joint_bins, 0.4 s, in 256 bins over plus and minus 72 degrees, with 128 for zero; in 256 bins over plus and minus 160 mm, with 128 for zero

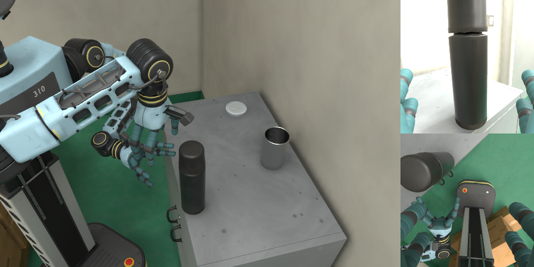R joints 113 -5 -85 58 112 -104 152, 447 83 363, -7 3 -100, 9 -100 -4, 88, tips 19 -52 131, 19 52 131, -19 52 131, -19 -52 131. L joints 12 58 -89 131 100 90 13, 358 184 134, 100 6 7, 6 -100 -5, 112, tips 19 66 131, 19 -66 131, -19 -66 131, -19 66 131. Torso joints 807. Camera 819 -330 913, -38 62 -69, 85 52 0

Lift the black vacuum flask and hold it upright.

129 128 128 129 127 128 128 200 128 128 128 128 128 128 128 128 128 128 128 128 128 128 129 128 130 127 128 255 128 128 128 128 128 128 128 128 128 128 128 128 128
